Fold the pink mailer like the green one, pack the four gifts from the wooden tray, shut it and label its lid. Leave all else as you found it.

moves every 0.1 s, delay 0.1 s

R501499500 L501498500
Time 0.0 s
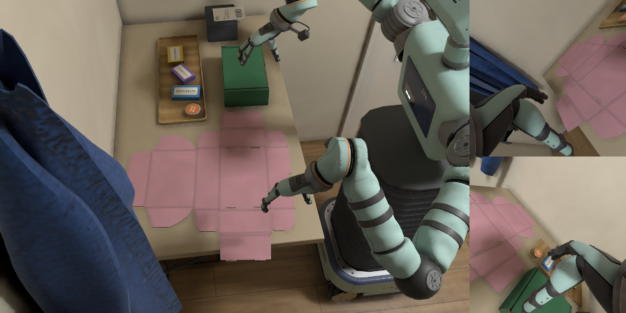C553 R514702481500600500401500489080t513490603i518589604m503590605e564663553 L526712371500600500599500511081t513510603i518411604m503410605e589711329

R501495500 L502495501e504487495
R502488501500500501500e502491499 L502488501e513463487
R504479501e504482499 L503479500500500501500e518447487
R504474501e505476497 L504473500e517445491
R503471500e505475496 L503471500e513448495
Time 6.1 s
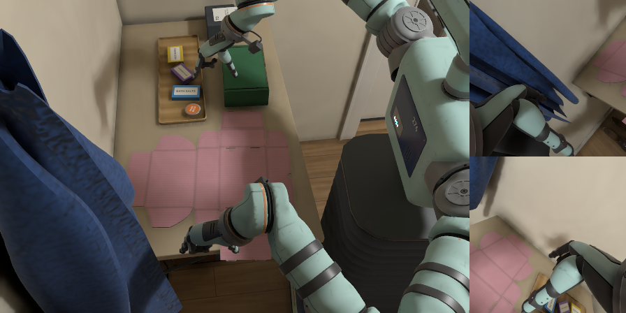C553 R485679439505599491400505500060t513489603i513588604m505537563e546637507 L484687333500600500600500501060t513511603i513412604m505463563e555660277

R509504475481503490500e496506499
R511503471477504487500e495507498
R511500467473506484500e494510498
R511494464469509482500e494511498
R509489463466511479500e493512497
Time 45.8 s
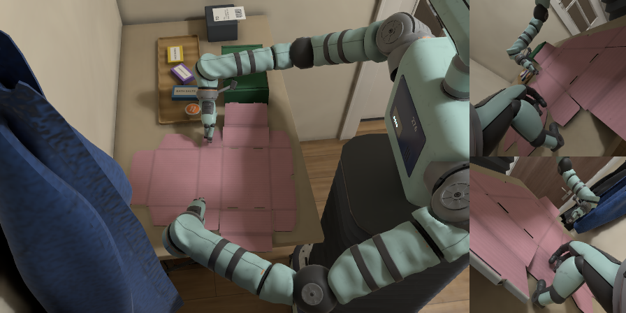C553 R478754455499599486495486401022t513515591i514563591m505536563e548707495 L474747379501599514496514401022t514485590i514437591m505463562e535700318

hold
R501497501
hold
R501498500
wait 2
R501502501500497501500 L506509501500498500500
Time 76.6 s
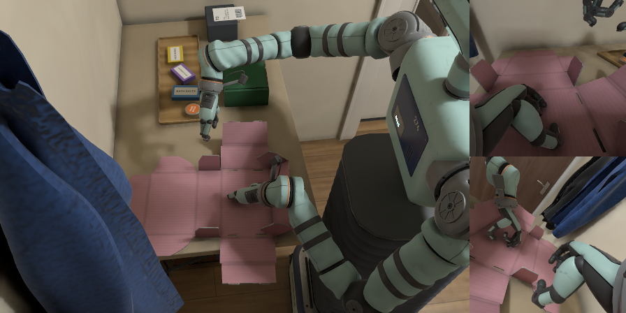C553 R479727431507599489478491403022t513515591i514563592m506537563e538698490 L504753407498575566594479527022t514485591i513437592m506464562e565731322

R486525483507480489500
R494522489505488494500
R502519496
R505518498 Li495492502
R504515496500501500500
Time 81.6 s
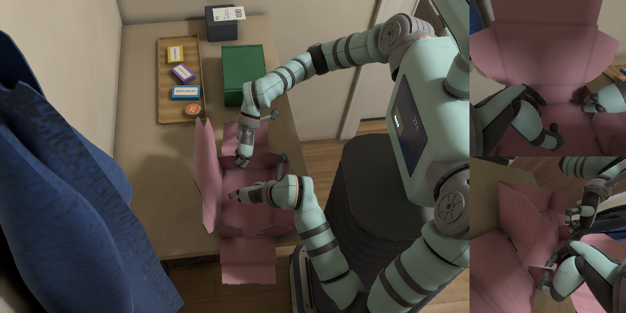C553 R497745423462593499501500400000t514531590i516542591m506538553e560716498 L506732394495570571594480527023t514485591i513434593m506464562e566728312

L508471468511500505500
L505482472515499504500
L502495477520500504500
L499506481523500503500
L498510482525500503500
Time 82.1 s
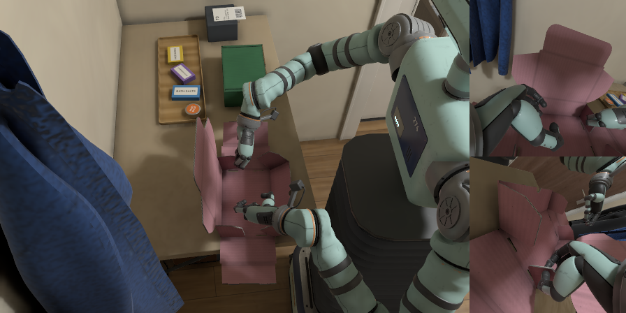C553 R497745423462593499501500400000t514531590i516542591m506538553e560716498 L507725381490544589595479521022t514484591i514437591m506464562e583727297

L498510483523500503500
L499506489514499502500
L500501496
hold
hold
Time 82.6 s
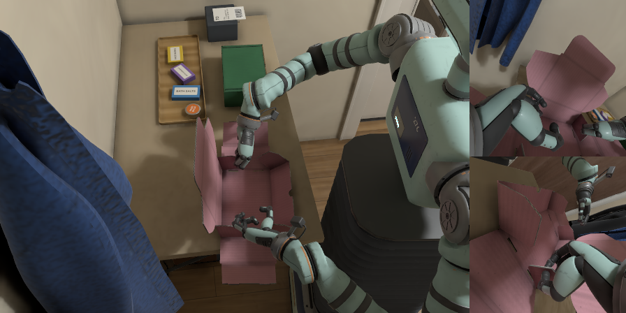C553 R497745423462593499501500400000t514531590i516542591m506538553e560716498 L507727376488523597596478517022t514484591i514437591m506464562e591727293

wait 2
Lt500501501i500498501m500500501
Lt500509507i499487504m499496510
Lt500522511i501470505m498479529
Lt500535505i503461499m498445532
Lt499539492i505466494m499432519
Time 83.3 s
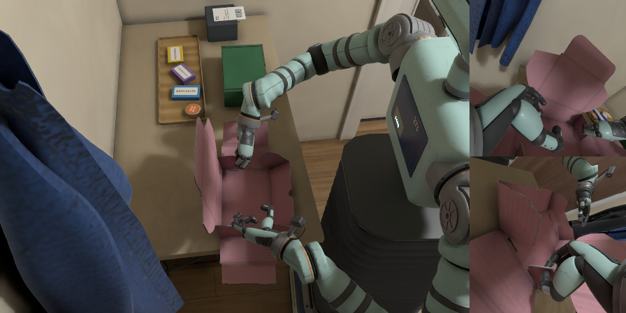C553 R497745423462593499501500400000t514531590i516542591m506538553e560716498 L507727376488523597596478517048t514497600i513417597m504456581e591727293

Li504480493m500447503
hold
Lm500488495
Lt500503497
R501503500 L500501500t500494505i500506505m500504505
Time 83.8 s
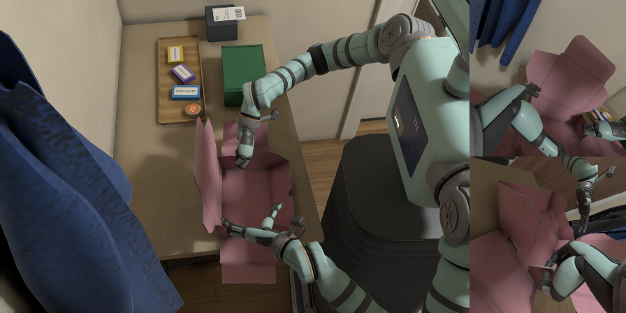C553 R497745423462593499501500400000t514531590i516542591m506538553e560716498 L507727376488523597596478517081t513531590i517390590m503392592e591727293

R502505499 L500504500500501501500t500489509i500511509m500511509
R503507499t504516491 L501506499t500493507i500502501m500501500
R503507499 L501506499t500491505i500506503m500503500
R502506499 L501506499t500502498i500504503m500504502
L501506499501501500500t500501498i500504503m500504503
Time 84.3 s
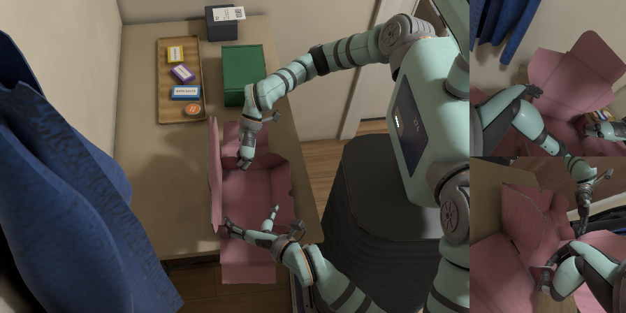C553 R499747423462593499501500400000t514531590i516542591m506538553e561718498 L507730376489523597596478516081t513521598i517398595m503396595e592726293

L501506500t500501499i500503502m500503503
L500505502t500498502i500502501m500502502
L500505502t500497502m500500501
L501506502t500492504i500507503m499504501
L501505502t501481506i500514505m498508502
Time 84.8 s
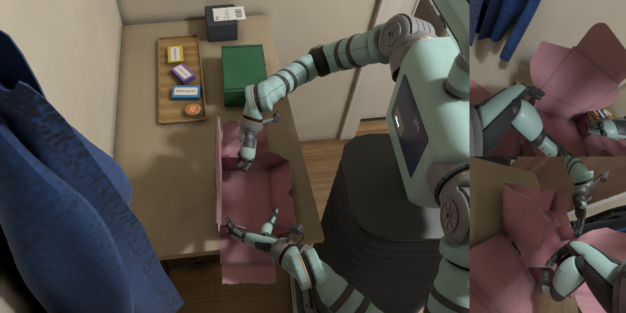C553 R499747423462593500501500400000t514531590i516542591m506538553e561718498 L507733376490522597597479515081t513520598i517402599m506401600e592726293

Lt501479506i500515505m497508502
R500501500 Lt500506497i500494498m498497500
Lt499513495m497494499
Lt499515495m496492499
Rt504516491i504484487 Lm495494499
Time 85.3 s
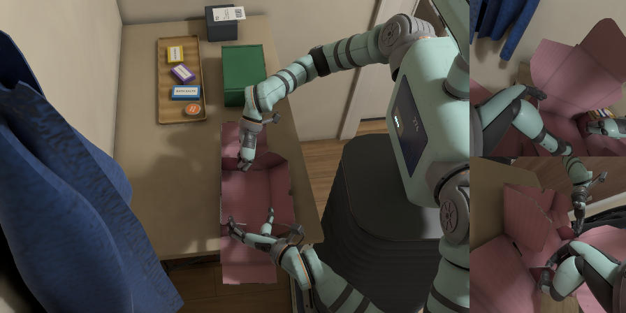C553 R499748423462593500501500400000t514531590i516542591m506538553e561718498 L507734376489522597597479515081t513516600i518404600m508404601e592727293

L500501500m494494498
L500503500m493495498
Lm493494498
L499503500m492494498
Lm491494498
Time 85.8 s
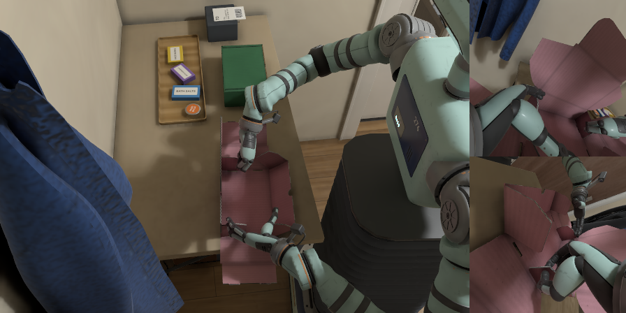C553 R499748423463593500501500400000t515530590i516542592m506538553e561718498 L507734376489522597597480515081t512519598i518402599m508403601e592727293

Lm490494498
Lm490494497
R500499500t502510495i502490493 Lm489494497
R500497500t500502499i500498499 Lm489493497
R500496500t500499500i500501500 Lm488493497
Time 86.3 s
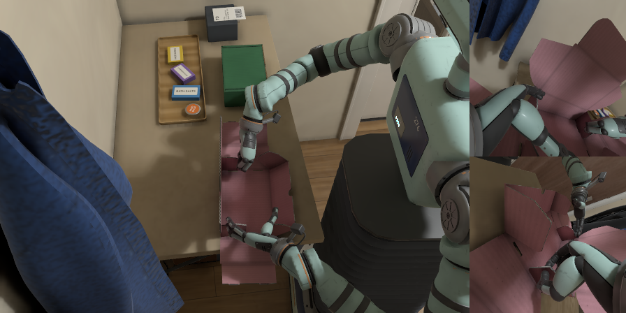C553 R499747423463593500501500400000t515530590i516542592m506538553e561718498 L507734377489522597597481515081t513519598i518402599m507402600e592727293

Rt500498500i500502500
R502493500t500497500i500502500 Lm487495498
R507482500t500497500i499503500 Lm486496498
R512472500500500496500t500493500i499510500m500499503
R514468503500500486500t499489501i498515500m500499506 Lm485497498
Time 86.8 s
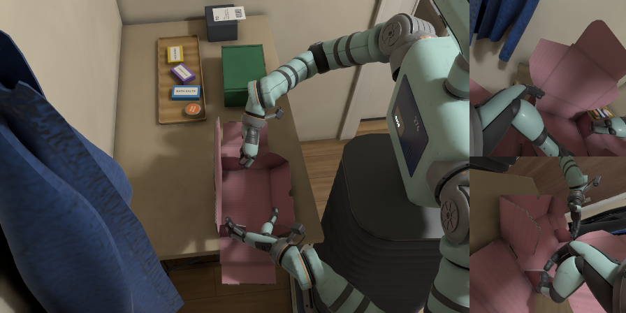C553 R502740423465594500501500400003t514526590i515546592m506538553e560714501 L507734377489522597597481515081t512520598i518401599m507400599e592727293

R515469505500500478500t499486501i498517500m500498506 Lm485498499
R516473505500500474500t499491500m500500505e479471506 Lm485498499
R519483504500500473500t499497499m500500504e485478503 Lm484498499
R525499502500500473500t500501499e493488502 Lm484498498
R524511502500500477500e499498501
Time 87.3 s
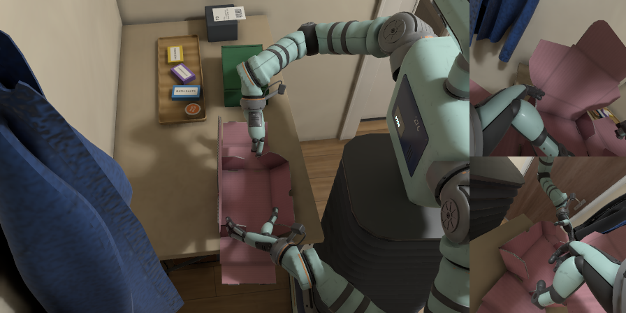C553 R515730425510600500500500400022t513515591i514563592m506536561e551701504 L507734376489522597597482515081t512520598i518401599m505402600e592727293

R515516501500500487500e504506499 Lm484497497
R507517499m500500501
R504516496
R502514495
R501506496 Lm484497498
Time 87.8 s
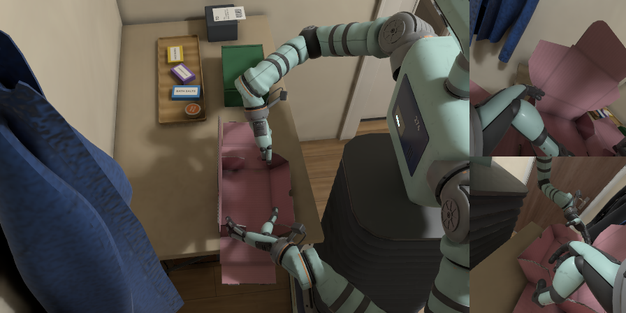C553 R520739424521598500500500400021t513516590i514563592m506536562e554706503 L507734377489522597597482515081t512520598i518401599m504402600e592726293

hold
hold
R499499500
hold
hold
R498500500 Lm484497497
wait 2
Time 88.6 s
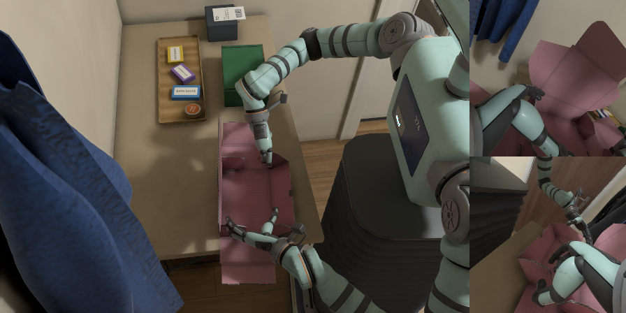C553 R520740424521598500500500400021t513516590i514563592m506536562e554706503 L507734377489522597597482515081t512520598i518401599m504402600e592727293

Rt500502500i500498499
Rt501505500i501495500
hold
Ri501495500
Rt500502500i500495500
Ri500495500
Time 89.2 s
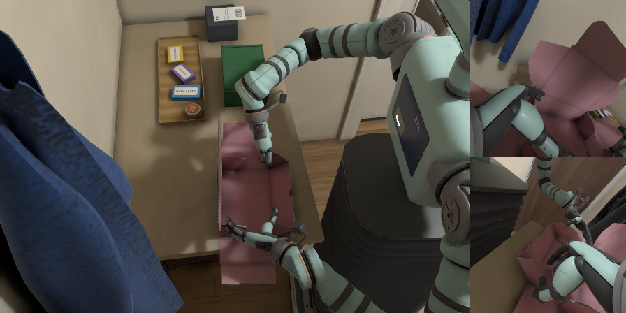C553 R520740424521598500500500400013t514521590i514557592m506536562e554706503 L507734377489522597597482515081t512520598i518401599m504402600e592727293

Rt500502500i500495500
Rt500503500i500495500
Rt501503500i501495500 Lm484496498
Rt501504500i501495500
Ri500495500
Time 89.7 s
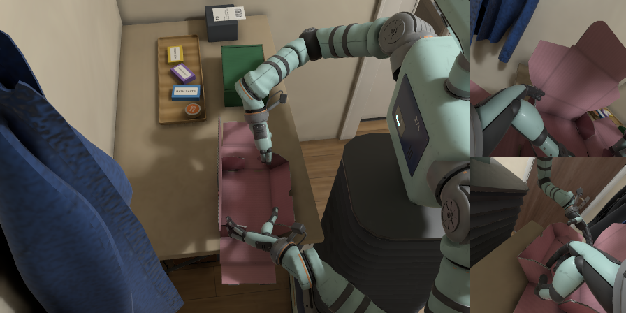C553 R520740424521598500500500400006t515524591i515550592m506536562e554706503 L507734377489522597597482515081t512520598i518401599m504401600e592727293

Rt500503500i501495500
Rt500503500i501495500 Lm484497497
Rt500503500i501495499
Rt500504500
Rt500504500
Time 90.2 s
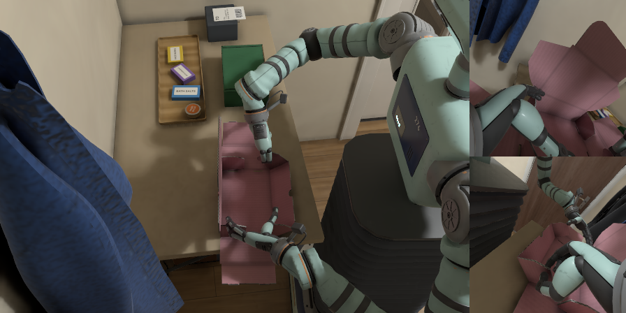C553 R520740424521598500500500400000t515529591i516543591m506536562e554706503 L507734377489522597597482515081t512520598i518401599m504401601e593727293

Rt499500500
Rt500504497i501495497m500500499
Rt501510493i502490493m500500497 Lm484497496
Rt502516490i503486489
Rm500500497
R496500497t502516491i503485489m500500497
